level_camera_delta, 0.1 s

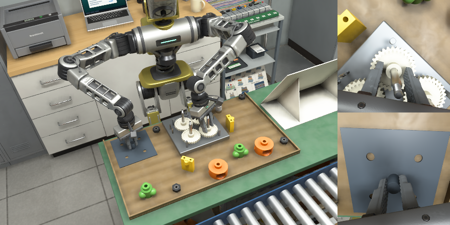R -253 1031 978, 0 100 0, -80 0 -59, 21. L 73 996 1018, 19 97 -15, -62 0 -78, 37. Base. Camera 1065, -6 66 75, 100 9 0

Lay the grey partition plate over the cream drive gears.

R500499500500500500488 L500498500500500500500 B500500500
